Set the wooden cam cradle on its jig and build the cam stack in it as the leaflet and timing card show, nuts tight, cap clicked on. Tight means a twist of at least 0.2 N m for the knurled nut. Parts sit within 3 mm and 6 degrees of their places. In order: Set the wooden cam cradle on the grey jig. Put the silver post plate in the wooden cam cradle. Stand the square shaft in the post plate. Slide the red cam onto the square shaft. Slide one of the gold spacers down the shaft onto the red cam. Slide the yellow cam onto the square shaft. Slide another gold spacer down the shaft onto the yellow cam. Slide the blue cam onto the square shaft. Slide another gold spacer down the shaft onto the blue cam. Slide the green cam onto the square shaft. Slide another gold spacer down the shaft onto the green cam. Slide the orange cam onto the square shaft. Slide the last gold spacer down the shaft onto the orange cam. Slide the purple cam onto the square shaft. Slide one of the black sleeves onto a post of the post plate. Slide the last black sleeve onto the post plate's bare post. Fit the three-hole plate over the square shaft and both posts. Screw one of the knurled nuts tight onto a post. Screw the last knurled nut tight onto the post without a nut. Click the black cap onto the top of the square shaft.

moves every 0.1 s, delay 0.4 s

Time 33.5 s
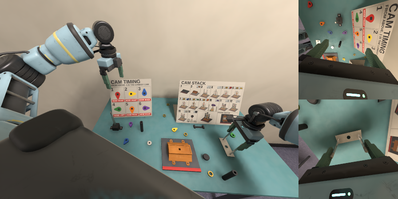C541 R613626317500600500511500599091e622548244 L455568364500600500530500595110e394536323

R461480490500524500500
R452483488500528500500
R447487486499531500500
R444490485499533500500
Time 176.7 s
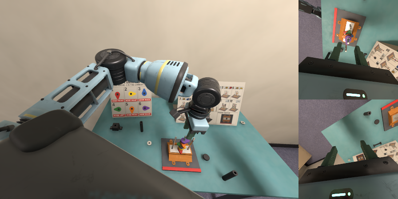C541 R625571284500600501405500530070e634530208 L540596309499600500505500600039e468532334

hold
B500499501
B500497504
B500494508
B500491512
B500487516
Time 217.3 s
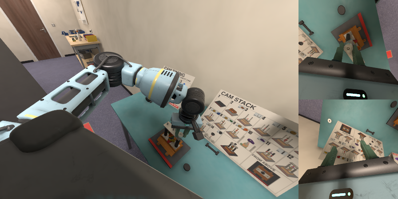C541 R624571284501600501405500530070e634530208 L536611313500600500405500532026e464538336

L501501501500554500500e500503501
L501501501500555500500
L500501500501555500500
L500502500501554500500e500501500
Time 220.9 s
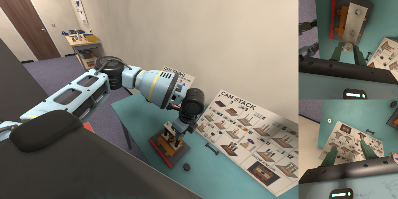C541 R624571284500600501405500530070e634530208 L536612313500600500565500576034e464541336

L500500500500444500500
L500499500500444500500e500497499
L500500500500444500500
L500500500500444500500
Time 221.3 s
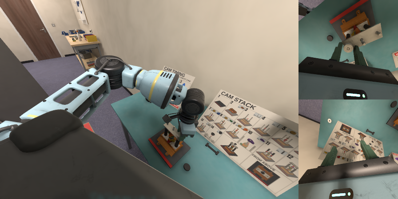C541 R624571284500600501405500530070e634530208 L536612313500600500486500599034e464539336

L500501499499444500500e500497500
L500500500500444499500
L500500500500445500500
L500500500500444500500e501496499
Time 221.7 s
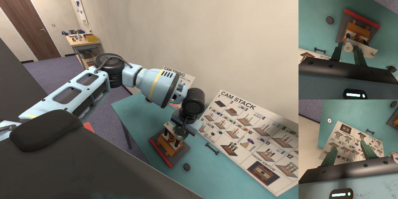C541 R625571284501600501405500530070e634530208 L536612313499600500416499554034e464539336

L500500500500445500488
L500500500500463500500
L500500500
L500500500500498500493
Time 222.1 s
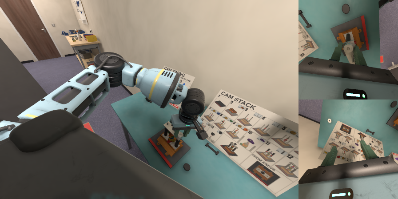C541 R625571284500600501405500530070e634530208 L536612313499600500404499472034e465537335

L500500500500503500500
L500500500500523500500e500499500
L500500500500545500500
L500500500500555500500
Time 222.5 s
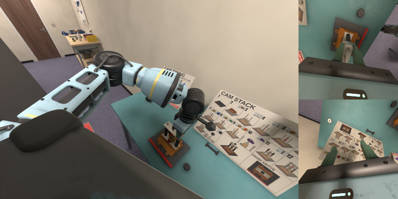C541 R625571284500600501405500530070e634530208 L536612313499600500425499434026e465537335

L500500500500556500500e500502501
L500500500500556500500
L500500500500556500500
L500500500500556500500e500502500
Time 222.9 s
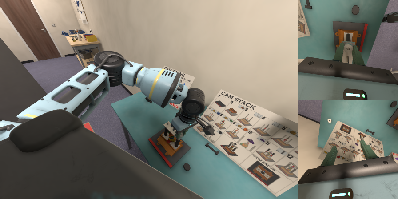C541 R625571284500600501405500530070e634530208 L536612313500600500403500474026e464538336

L500500500500556500500
L501500500501556500500
L501500500500556500500e500501500
L500500500500556500500
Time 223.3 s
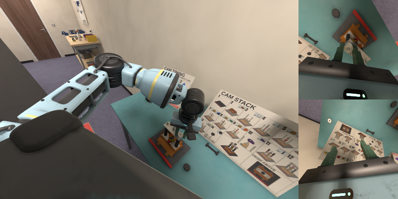C541 R624571284500600501405500530070e634530208 L535611313500600500417500556026e464539336

L500500500501556500500
L500500500501556500500e500502500
L500500501500555500500
L500500500500556500500e500501500
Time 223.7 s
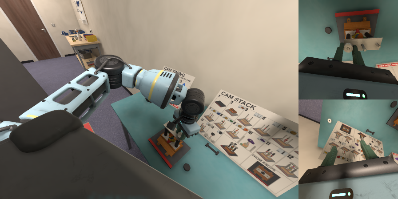C541 R624571284501600501405500530070e634530208 L536612313500600500487500599026e464540336

L500500500501556500500
L500500500501556500500
L500500500500556500500e500501500
L500500500500556500500
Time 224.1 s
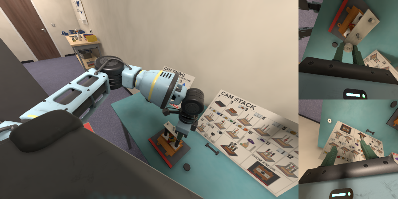C541 R624571284501600501405500530070e634530208 L536612313500600499566500575026e463541336

L500500500500556500500
L500500500500556500500e500500500
L500500500500556500500
L500500500500556500500
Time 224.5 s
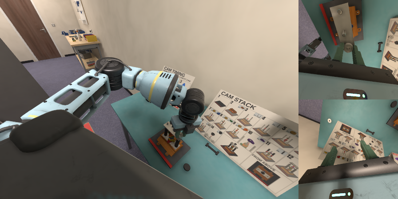C541 R624571284500600501405500530070e634530208 L535612313500600500600500499026e463542336

L500500500500555500500e500500500
L500500500500554500500
L500500500500537500500
L500500500500515500500
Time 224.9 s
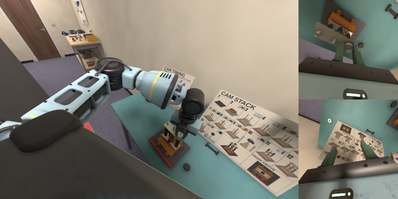C541 R624571284500600501405500530070e634530208 L535612313499600500565500424026e463543336

hold
hold
L500500500500499500515
L500500500500499500508
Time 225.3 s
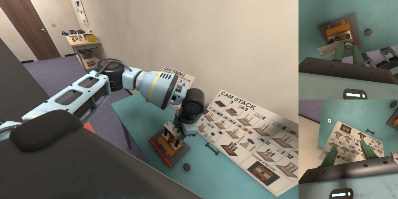C541 R625571284500600501405500530070e634530208 L535612313499600500506500400026e463543336

L500500500500500500500
hold
L500500500500499500500
L500500500500481500500
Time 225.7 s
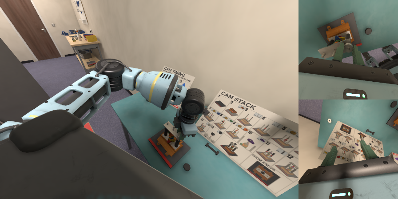C541 R624571284500600501405500530070e634530208 L535612313499600500506500400037e463543336

L500500500500458500500e500497500
L500500500500447500500
L501500500500444500500
L500500500500444500500e500497500
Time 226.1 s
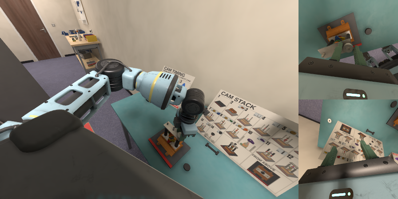C541 R624571284500600501405500530070e634530208 L535612313499600500510500401034e463543336

L500500500500445500500
L500500500500445500500
L500500500500444500500e500498499
L500500501500444500500
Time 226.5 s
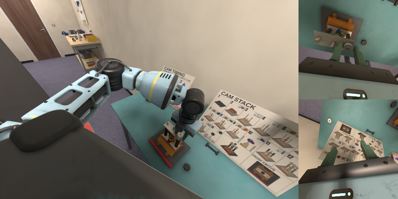C541 R624571284500600501405500530070e634530208 L536612313500600500579500438034e463542336

L501500501500444500500
L500501500500444500500e501497500
L500500500500444500500
L500499500500444500500
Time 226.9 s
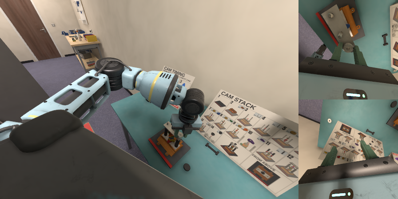C541 R625571284501600501405500530070e634530208 L536612313500600500598500518034e463542336

L500500500500444500500e501497500
L500500500500444500500
L500500500500444500500
L500499500500444500500e500496499
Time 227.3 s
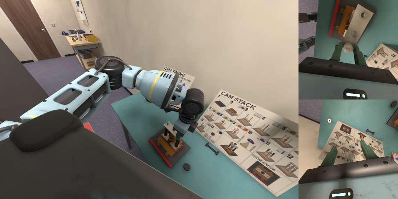C541 R625571284500600501405500530070e634530208 L536612313500600500552500586034e464541336

L500500500500444500500
L500500500500444500500
L500501499499444500500e500497500
L500500500500444499500
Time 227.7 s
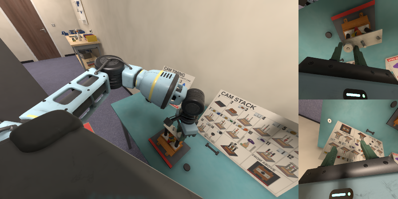C541 R624571284500600501405500530070e634530208 L536612313500600500469500595034e464540336

L500499500500444500500
L499500500500444500500e500497499
L500500500500443500500
L500500500500443500488e501495499
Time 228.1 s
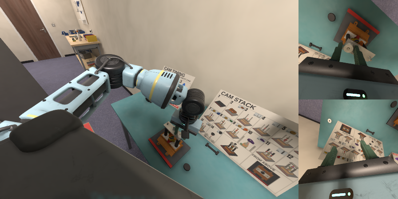C541 R624571284500600501405500530070e634530208 L536612313500600500408500539034e464538336

L500501499500459500500
L500500499500483500500
hold
L501500500500501500494
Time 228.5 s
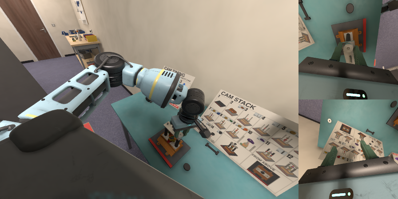C541 R625571284501600501405500530070e634530208 L536612314499600500410499455033e465537336

L501500500500518500500
L500500500500542500500
L500500500500554499500e498502501
L500500500500556500500
